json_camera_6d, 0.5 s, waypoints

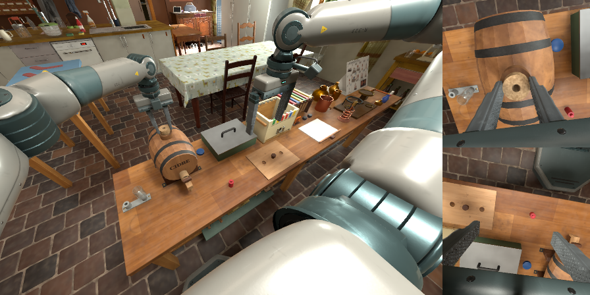R 152 -84 518, 0 69 73, -83 40 -38, 128. L -259 -86 673, 0 68 73, 85 -38 36, 46. Base. Camera 729, 0 -69 -73
{"right": {"position": [0.152, -0.084, 0.518], "rotation": [0.552, 0.606, -0.572, -0.834, 0.400, -0.380], "gripper": 0.128}, "left": {"position": [-0.259, -0.086, 0.673], "rotation": [-0.524, -0.622, 0.582, 0.852, -0.382, 0.358], "gripper": 0.046}, "base": [0.000, 0.000, 0.000]}

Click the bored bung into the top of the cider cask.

{"right": {"position": [0.152, -0.084, 0.518], "rotation": [0.552, 0.606, -0.573, -0.834, 0.400, -0.381], "gripper": 0.128}, "left": {"position": [-0.260, -0.086, 0.673], "rotation": [-0.524, -0.623, 0.581, 0.852, -0.383, 0.357], "gripper": 0.058}, "base": [0.000, 0.000, 0.000]}
